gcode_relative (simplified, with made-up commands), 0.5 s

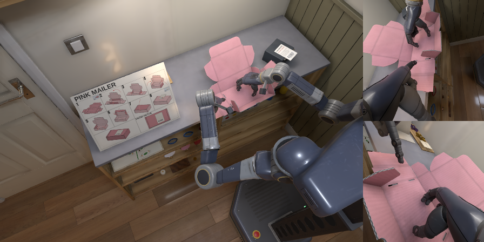R 542 -5 857, 0 0 -100, 84 54 0, 62, tips 15 8 125, 24 85 125, 6 85 125, -10 40 66, -21 39 59. L 479 228 895, -11 16 -98, -56 81 20, 96, tips 17 31 114, 26 -144 97, 5 -40 64, -9 -37 58, -21 -38 54. Base. Camera -21 584 1961, 44 -17 -88, -43 -90 -4

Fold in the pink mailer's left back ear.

T1 G91 G1 X-0.1 Y-0.4 Z0.1 A0.0 B0.2 C-0.1 S62.5
T1 M100 (index) 0.0 0.4 1.0
T1 M100 (middle) 0.1 1.0 1.0
T2 G91 G1 X100.5 Y40.4 Z-9.0 A1.0 B2.5 C-4.7 S96.0
T2 M100 (index) 0.9 -0.2 -0.2
